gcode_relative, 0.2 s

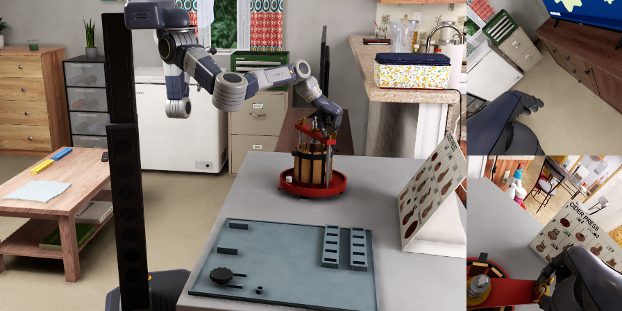R 568 -312 232, 0 1 -100, 96 -29 0, 3, tips 7 34 123, 20 59 124, 7 45 63, -10 42 56, -22 42 51. L 238 451 254, 0 -9 -100, -48 -87 9, 96, tips 15 12 123, 21 -106 124, 4 -106 125, -13 -107 122, -28 -104 102. Base. Camera -36 -1899 715, 16 93 -32, 98 -17 -1

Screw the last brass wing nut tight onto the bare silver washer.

T1 G91 G1 X0.5 Y-0.5 Z0.3 A0.1 B-0.1 C-12.3 S0.0
T1 M100 (thumb) 3.3 1.1 -2.0
T1 M100 (index) -0.5 3.0 1.2
T1 M100 (ring) -1.0 0.9 -0.8
T2 G91 G1 X0.1 Y0.4 Z-0.2
